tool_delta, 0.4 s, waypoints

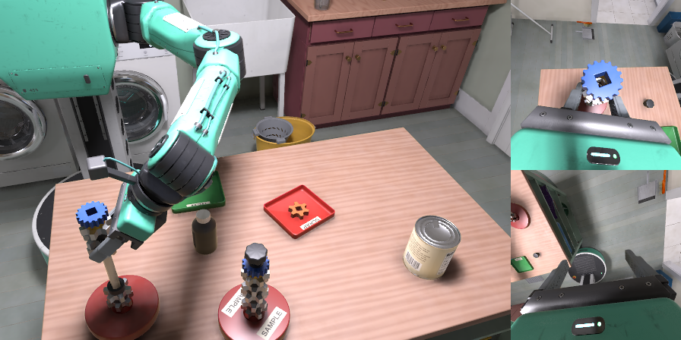R -685 328 510, 0 100 0, -99 0 -17, 110. L -233 533 447, -67 74 -5, -7 0 100, 48. Base. Camera 737, 1 65 76, 100 -2 0

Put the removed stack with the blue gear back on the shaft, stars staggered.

R500500500 L494501506500500500490 B500500500
